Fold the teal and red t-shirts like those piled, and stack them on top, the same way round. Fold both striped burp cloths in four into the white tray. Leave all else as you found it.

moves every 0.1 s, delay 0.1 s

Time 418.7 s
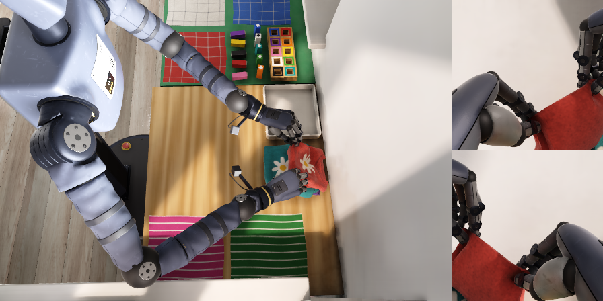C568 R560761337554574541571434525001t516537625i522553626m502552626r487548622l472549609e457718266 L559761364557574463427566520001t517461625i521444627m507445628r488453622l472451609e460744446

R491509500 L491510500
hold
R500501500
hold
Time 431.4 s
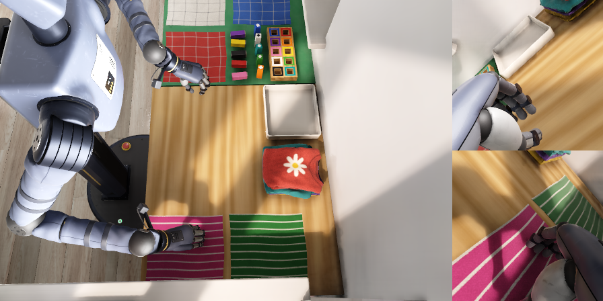C568 R473800295501600500596499529084t515497624i521596625m504597625r488596622l473595606e373738298 L479778422510599499401510511020t515471624i521436625m504435625r488435622l472433609e414732498

hold
R500500500
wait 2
R500500501
R500500504
R500500508
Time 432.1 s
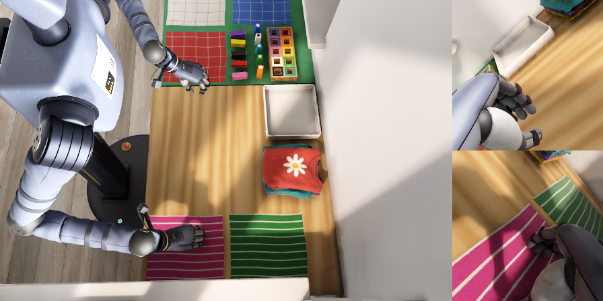C568 R473800295501600500596499529084t515497624i521596625m504597625r488596622l473595606e373738298 L479778422510599499401510511020t515471624i521436625m504435625r488435622l472433609e414732498

R501500513
R501500518
R501500523
R501500527e499503511
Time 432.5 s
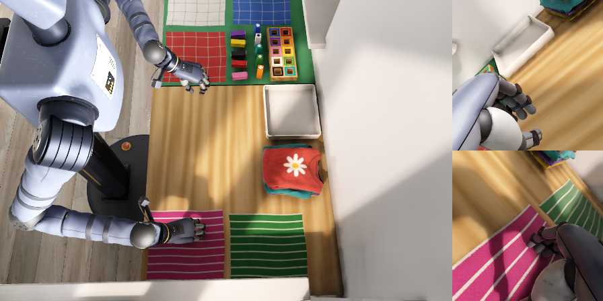C568 R473800302501600500596499529084t515497624i521596625m504597625r488596622l473595606e373739302 L479778422510599499401510511020t515471624i521436625m504435625r488435622l472433609e414732498

R501500530e499500502
R501500532e499499501
R501500525e500501505
R501500513
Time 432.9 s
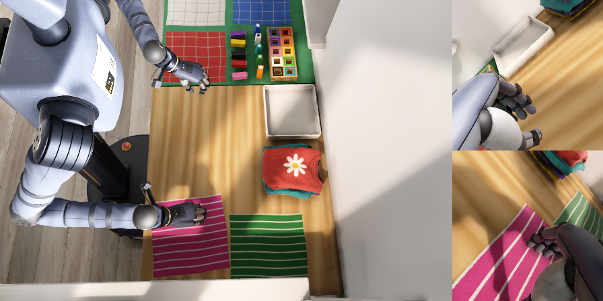C568 R473800315501600500596499529084t515497624i521596625m504597625r488596622l473595606e372740305 L479778422510599499401510511020t515471624i521436625m504435625r488435622l472433609e414732498

hold
hold
hold
hold
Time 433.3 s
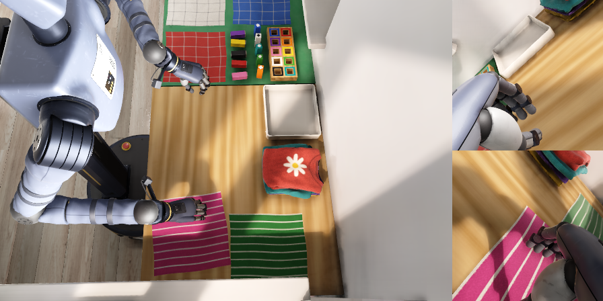C568 R474800316501600500596499529084t515497624i521596625m504597625r488596622l473595606e372740306 L479778422510599499401510511020t515471624i521436625m504435625r488435622l472433609e414732498

R499500503500501500500
R499501508501502499500e497498503
R499501511501503499500e497499504
R499501512500504500500e498500508
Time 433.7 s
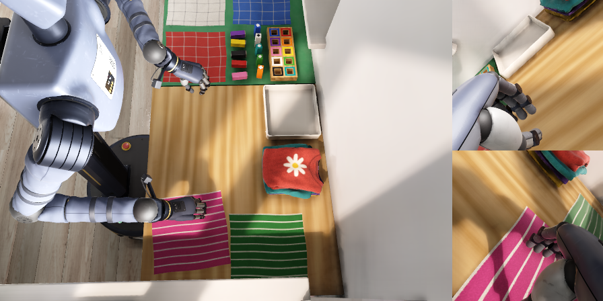C568 R473800318502600501596498527084t514497624i521596625m504597625r488596622l473595606e372740307 L479778422510599499401510511020t515471624i521436625m504435625r488435622l472433609e414732498

R500501515500505500500e498501511
R500501517500505500500t502501500e498501510
R500500518500505500500e498501510
R499500519500505500500e498501510
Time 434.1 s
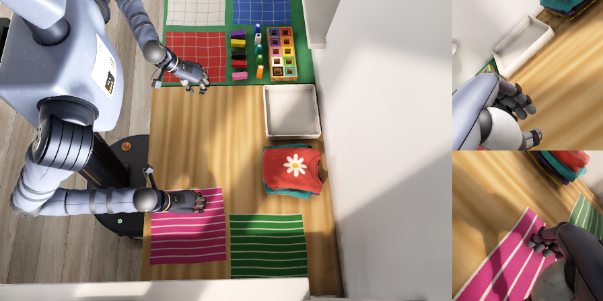C568 R473800325501600500598499520084t514497624i521596625m504597625r488596622l473595606e371741310 L479778422510599499401510511020t515471624i521436625m504435625r488435622l472433609e414732498

R500501519e499501508
R500500519500502499500e500501505
R500500521e501501503
R500501522e502502502
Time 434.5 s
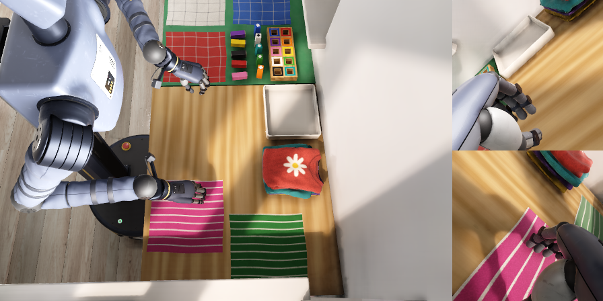C568 R473800333502600500599498516084t515497624i521596625m504597625r488596622l473595606e370741314 L479778422510599499401510511020t515471624i521436625m504435625r488435622l472433609e414732498

R501501524e504504503
R501500525e505504504
R501500526e506504505
R502501526e507505505
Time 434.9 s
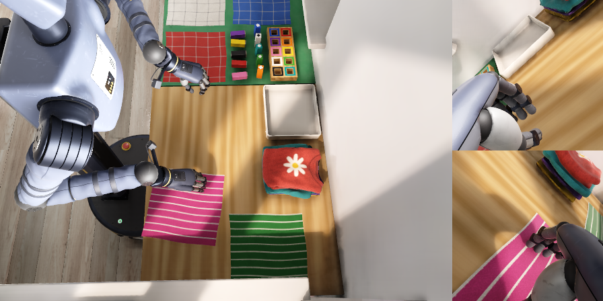C568 R473800343502600500599498516084t515497624i521596625m504597625r488596622l473595606e372742315 L479778422510599499401510511020t515471624i521436625m504435625r488435622l472433609e414732498

R502501525e508506504
R502500525e509507503
R505500524e512507503
R507501523e514508502
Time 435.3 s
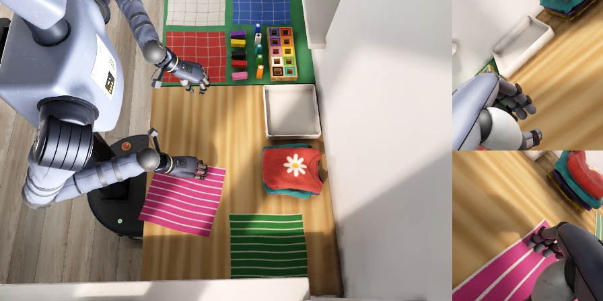C568 R474800354502600500599498516084t515497624i521596625m504597625r488596622l473595606e375745317 L479778422510599499401510511020t515471624i521436625m504435625r488435622l472433609e414732498

R509501523t501501501e518510501
R511500522e520511501
R513500522e523511502
R513501520t502502501e523510502
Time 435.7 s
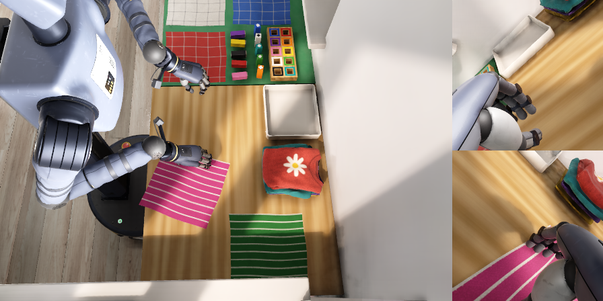C568 R478800364502600500599498516085t514496625i521596625m504597625r488596622l473595606e383749318 L479778422510599499401510511020t515471624i521436625m504435625r488435622l472433609e414732498

R508501512t502502500e515506501
R503501504t501503501i500498501m500499500r500495500l500497502
Rt501508501i500495501m500498500
Rt500509501r500496500
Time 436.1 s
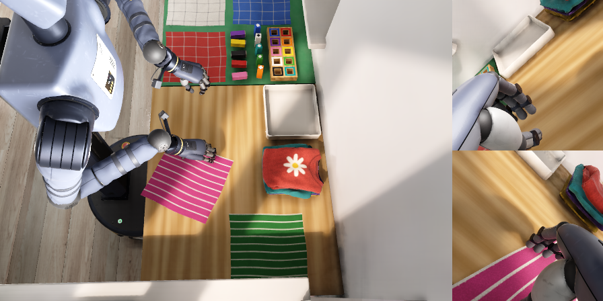C568 R481800369502600500599498516084t515496625i521595626m504596625r488594622l473594607e389752319 L479778422510599499401510511020t515471624i521436625m504435625r488435622l472433609e414732498

Rt501509501i500496500m500498500
Rt500497499i500504499m500501500r500505500l500505498
hold
R500499499500501500500t501503499i500495499m500493500r500492500l500492502e501500496 Lt500503500i500496500m500497500r500497500l500497500
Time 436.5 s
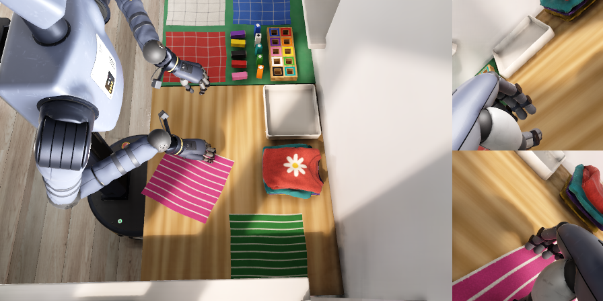C568 R481800369502600500599498516079t514500625i521593626m504595625r488594622l473595607e389752319 L479778422510599499401510511020t515471624i521436625m504435625r488435622l472433609e414732498

R499493497t501511500i500488500m500488500e504501490
R499488496500502500500t500512500i500488500m500488500r500489500l500491502e505501486 L500500499
R498488495500503500500t500511500i500488500m500488500r500488500l500489500e504500488 L500500498
R496490493500503500500t500510500i500488500m500488500r500488500l500490500e502499488 L500500497
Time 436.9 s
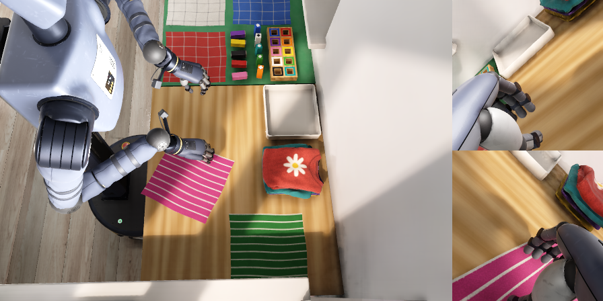C568 R480797368502600500599498513057t515510625i521582625m504583626r488583622l473584610e391752316 L479778422510599499401510511026t515473625i521432625m504433625r488433622l472430609e414732498

R495493490500504500500t500510500i500488500m500488500r500488500l500490499e501498484 L501501495500501500500
R494496486500505500500t500510500i500495500m500494500r500494500l500497500e498496482 L502502490500502501500
R492496482500506499500t500509500i500495500m500494500r500495500l500496500e491494486 L503503485500504501500
R490497477500508499500t501508498i500494499m500496499l500496500 L503505481500505501500
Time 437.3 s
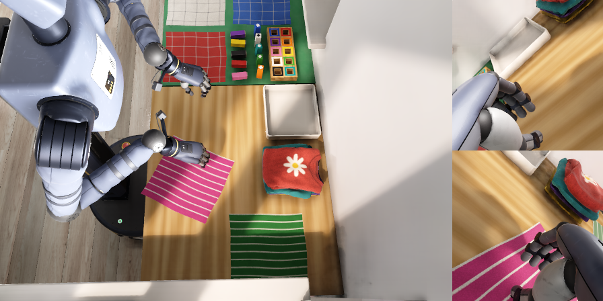C568 R478794363502600500600498507033t515522625i521570625m504571626r488570622l473574609e391751310 L480779418509600499401510513026t515473625i521432625m504433625r488432622l472430609e415734496

R489497474500509500500t500501500i500498500m500497500l500498500 L503506477500506502500
R489498472500509500500t500506498i500497499m500498499l500499500 L503506475501506502500
R489498472500509499500t501514497i500494499m500496499l500499500 L504507473501506502500
R489498472500509499500t500499500i500501500m500501500 L504508472500507502500e515512481
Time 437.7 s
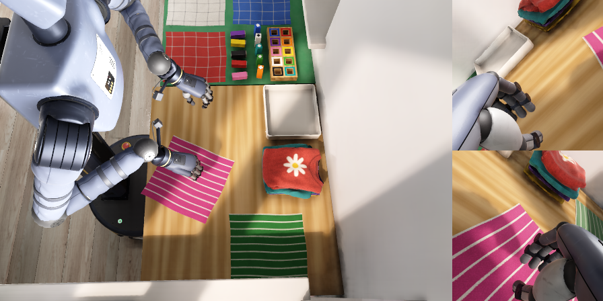C568 R474793351503600500600497494021t515529623i521565625m504566625r488568622l473571609e384747305 L482781409507600499403507521026t515473625i521432625m504433625r488432622l472430609e419740489

R489499474500509500500t499494502 L503508472500507501500e515510482
R490500476499508500500 L502507473500506501500
R490501478499507500500 L502508473500505501500
R491500479500507500500 L502509472500504501500
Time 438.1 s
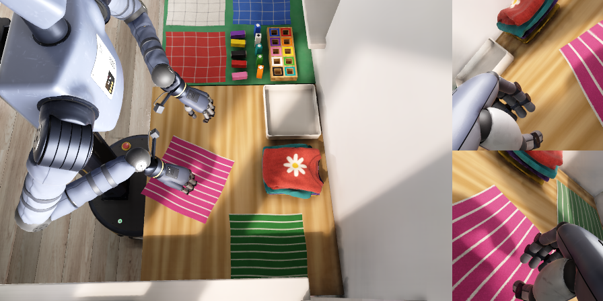C568 R469792340503600499598497481025t515527624i521567625m504568625r488568622l472570609e376741301 L483785396505600499405505530026t515473625i521432625m504433625r488432622l472430609e425745480

R491501479500507500500 L501509471500505500500
R491502480500507500500e492490491 L501510469500505500500
R492502481500507500500e495491487 L502511468500504500500
R492502481500507500500e494491491 L502512466500504501500
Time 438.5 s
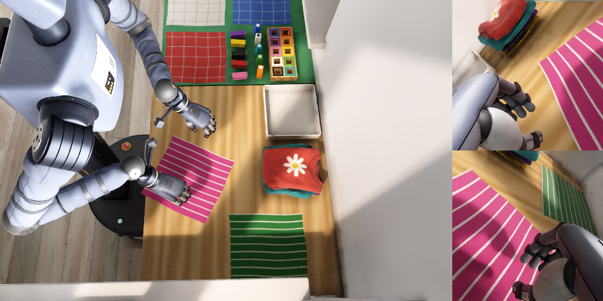C568 R465793331503600499596497471025t515526624i521567625m504568625r488568622l472570609e371737298 L484789384504600499407504537026t515474625i521432625m504433625r488432622l472430609e429750470

R492503481499507500500e492490496 L501512465500505501500
R493502485499506500500 L500509472500504500500
R496501493 L500505486
hold
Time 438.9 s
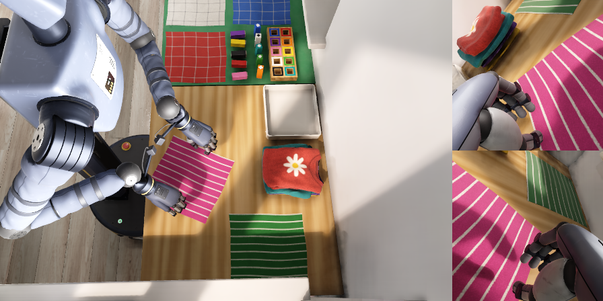C568 R462794324503600499593496462025t515526624i521567625m504568625r488568622l472570609e368733295 L484794371503600499409503542026t515474625i521432625m504433625r488432622l472430609e432753458

hold
hold
hold
R500504498 L500504499
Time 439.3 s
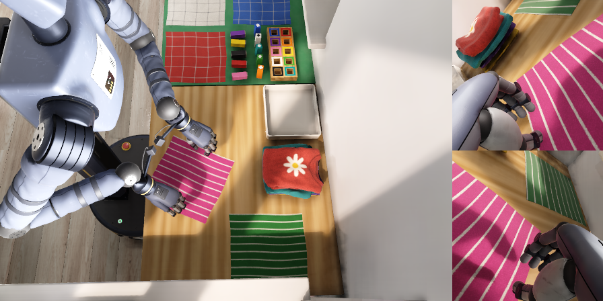C568 R462794324503600498593496462025t515526624i521567625m504568625r488568622l472570609e368732295 L484794371503600499409503542026t515474625i521432625m504433625r488432622l472430609e432753458

R500508497500501500500 L499508499
R500510497500502500500 L499510498500499500500
R500510497 L499510498
R500510497500502500500 L499509498
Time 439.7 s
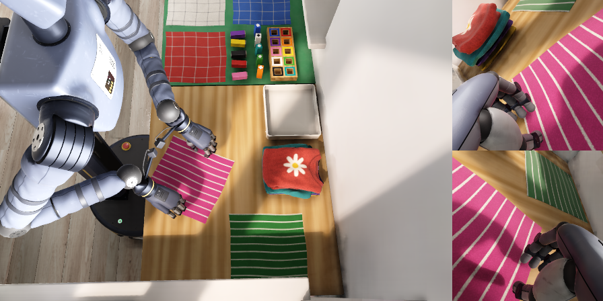C568 R462797323503600498592496461025t515526624i521567625m504568625r488568622l472570609e368733296 L484797370503600499409503541026t515474625i521432625m504433625r488432622l472430609e431754457

R500509497 L500509499500499501500
R500506498 L500506499
L500502500
hold
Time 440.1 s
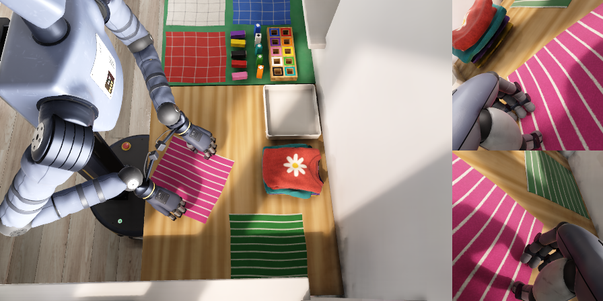C568 R462800322503600498591496459026t515526624i521567625m504568625r488568622l472570609e368733297 L484800369502600499409503541026t514474624i521432625m504433625r488432622l472430609e431754456

hold
Rt500506500i500497500m500495500r500494500l500495500 Lt501494500i500504500m500505500r500506500l500505500
hold
Rt500506500i500497500m500495500r500494500l500495500 Li500504500m500505500r500506500l500505500
Rt500505500i500497500m500495500r500494500l500495500 Lt500495500i500504500m500505500r500506500l500505500
Rt500505500i500497500m500495500r500494500l500495500 Lt500496500i500504500m500505500r500506500l500505500
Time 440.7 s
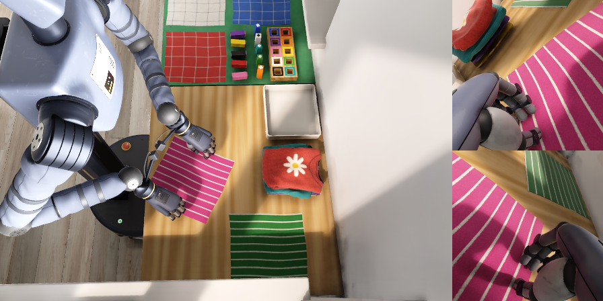C568 R462800322503600499591497459017t515531625i521564625m504563625r488562622l472565609e368733297 L484800369502600499409503541017t515469624i521436625m504437625r488438622l472435609e431754456

Rt500505500i500496500m500495500r500494500l500495500 Lt500495500i500504500m500505500r500506500l501505500
Rt500505500i500496500m500495500r500494499l500495500 Lt500495500i500504500m500505500r500506500l501505500
Rt500505500i500496500m500495500r500494499l500495500 Lt500495500i500504500m500505500r500506500l500505500
Rt500506500i500496500m500495500r500495500l500494500 Lt500495500i500505500m500505500r500506499l500505500
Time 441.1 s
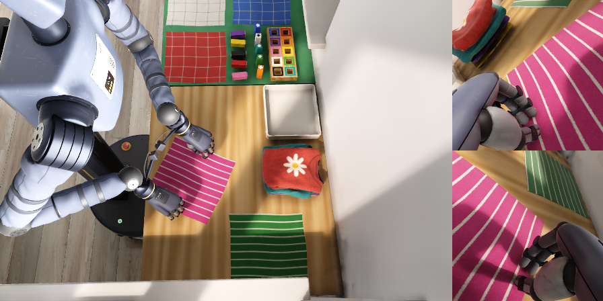C568 R462800322503600498591496459006t515536625i521559625m504556625r488554622l472558609e368733297 L484800369502600499409503541007t515464625i521441625m504444625r488446622l473441609e431754456

Rt500506500i500496501m500495500r500495500l500494500 Lt500494500i500505500m500505500r500505499l500505500
Rt500507500i500496501m500495500l501494500 Lt500494500i500505500m500505500l500505500
Rt500506500i500494500m500495500 Lt500494500i500505500m500505500l500505500
Ri500492498 Lt500494499i500506499
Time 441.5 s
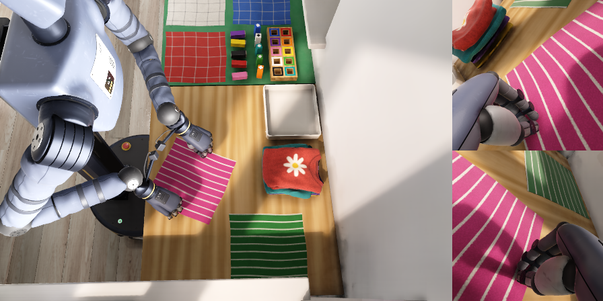C568 R462800322503600498591496459000t515542625i521555626m504551626r488548622l472551610e368733297 L484800369502600499409503541000t515459625i521447626m504450626r488453621l472448609e431754456

Rt501510497i500494498m500497498 Li500504499m500501499
R500502500t502523492i499489496m501494497 Lt502483494i499510496m501505497
Rt504534484i498483492m501491495 Lt503471488i498516494m501508496
Rt505536482i498480491m501490495 Lt505463482i497520491m501511495
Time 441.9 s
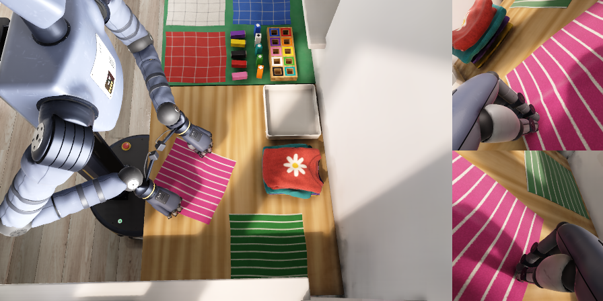C568 R462800322503600498591496459000t514545625i521553626m504549626r488547621l473549609e368733297 L484800369502600499409503541000t514457625i522449626m504452625r488453621l472451609e431754456

hold
Rt505529484i496482491m502492495
hold
hold
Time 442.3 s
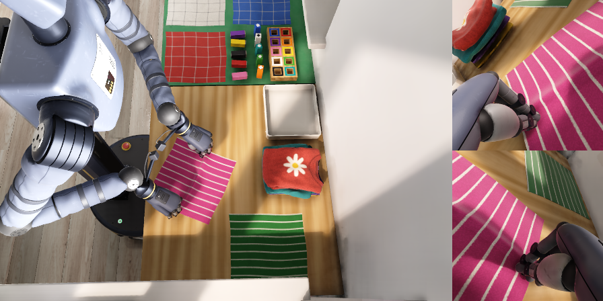C568 R463800322503600498591496459000t513552623i522551626m502548625r488547621l473549609e368733297 L484800369502600499409503541000t515453624i523448626m506454625r488453621l472451609e431754456

Rt506527485
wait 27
R500497500t505522488i498485493m501493496r500502501l499502500 L500498500t503472486i497517492m499507496r500498501l500498501
R501494499501500501500t503501498i499502500m500506500r500508501l498511501 L501495500t501494496i498503497m498494499r499488502l498491501
R502493499t502476502i500513500m499520501r499518501l499522501 L502493499t500518500i500486500m499477502r499478501l499480501e506499501
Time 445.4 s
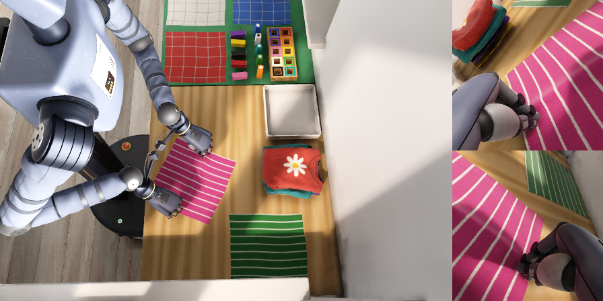C568 R462800322503600498591496459000t513553622i521552626m503549625r488548622l473549609e368733297 L484800369502600499409502541000t515453624i521448626m506454625r488452621l472451609e431754456

R502494499500500501500t502469503i501517500m500519501r499523500l500523500 L501494499500500501500t501525500i501486499m499474502r500478500l500478500
R502496499500500501500t502474503m501515501r500518500l501515499 L501496500t501523501i500484500m500484501r501486499l501487499
R502497499501500501500t500485500i500509499m502509499r501509499l501507499 L502497500t500514500i500490499m500493498r501493499l502493499
R502498499i500504499 L502497499i500494500l501496499
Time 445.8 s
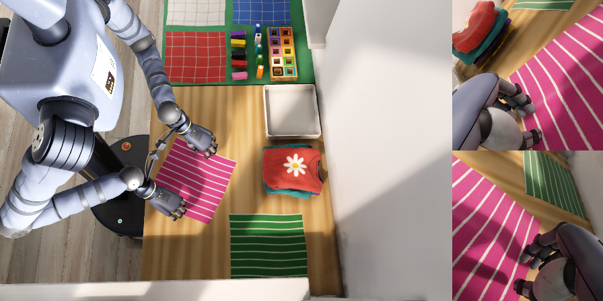C568 R463797322502600499591498459026t515527625i521569626m503568626r487571622l472574610e369734296 L484797369501600499409502541028t515473624i521432626m504429627r487429622l471429610e433754456

R502498499500500501500 L502498499501500501500
R502498499t500498500 L502498499i500499500m500499500l500498500
R503498499 L503498499
R503499499 L503499499
